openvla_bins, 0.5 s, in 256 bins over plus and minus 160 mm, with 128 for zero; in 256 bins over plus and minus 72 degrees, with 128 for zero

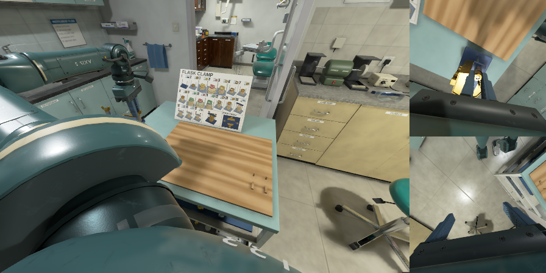R 428 174 87, 0 76 65, -64 -50 59, 110. L -279 -97 587, 0 76 65, -7 64 -76, 15. Base. Head 50 40. Camera 515, 0 -76 -65

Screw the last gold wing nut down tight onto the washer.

128 128 128 128 128 128 255 128 128 128 129 156 152 18 128 128 128 128 128
